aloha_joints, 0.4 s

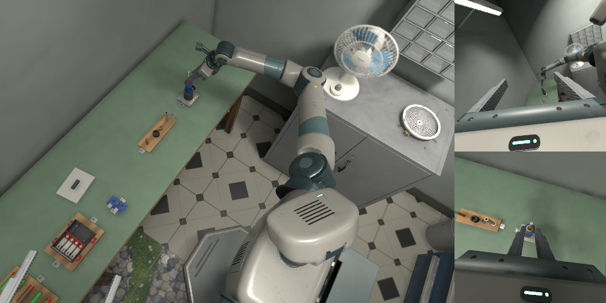R joints 46 68 -49 91 -111 61 12, 681 -541 994, 50 6 -86, 12 -99 0, 27. L joints 49 66 14 126 -47 64 -22, 383 259 1531, 30 -95 -7, -91 -26 -32, 128. Torso joints 821. Base. Camera 218 177 2094, 11 -40 -91, -84 -53 13
[0.856, 1.144, 0.247, 2.205, -0.818, 1.123, -0.376, 1.00, 0.811, 1.188, -0.848, 1.596, -1.945, 1.058, 0.217, 0.21, 0.821, 0.000, 0.000, 0.000]

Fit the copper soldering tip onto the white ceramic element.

[0.856, 1.143, 0.244, 2.203, -0.819, 1.124, -0.378, 1.00, 0.757, 1.269, -0.842, 1.851, -2.008, 1.086, 0.428, 0.21, 0.821, 0.000, 0.000, 0.000]
